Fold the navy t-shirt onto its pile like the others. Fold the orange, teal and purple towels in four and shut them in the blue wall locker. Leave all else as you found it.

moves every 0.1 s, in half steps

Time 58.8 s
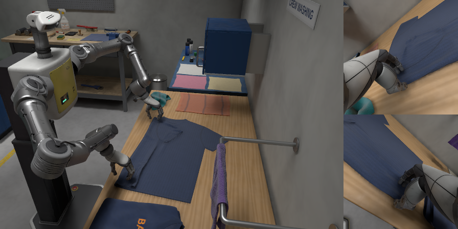C530 R443728491493600501599507490048t513519634i525583635m506583635r489583631e405641414 L475729623500600500401500511037t514476634i525422635m506422635r489423631e422625691

R511444499499500496500t500499500i500498500m500498500r500499500 L504442499
R515454498501500496500t500503500i500495500m500495500r500497500 L507452498
R517464498t500501501m500496501e504470499 L509462496
R519470497t501511499i500495499m500498499e508470502 L512470493
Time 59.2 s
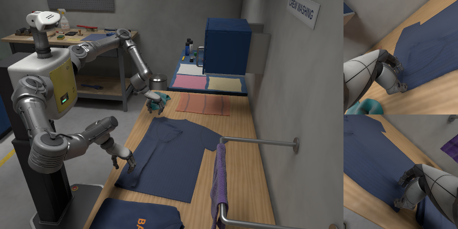C530 R446718490496600501599505489042t514521634i525579635m506580635r489580631e405634413 L476718623500600500401500511039t514477634i525422635m506421635r489421631e420619692

R522472495t500499500i500499500m500499500 L515472491
R524474494t500501500m500499500 L519472488
R527476492t499497501 L524474485
R529476491 L530474481
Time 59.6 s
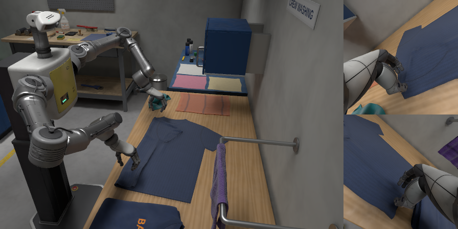C530 R452713489495600501599505490039t514524634i525578635m506579635r489579631e406629413 L481713620500600500401500511039t514477634i525422635m506421635r489421631e422616690

R531478491 L533476477
R535480490 L537478474
R538480489 L542478473e533496473
R540482487 L545478470e539494467
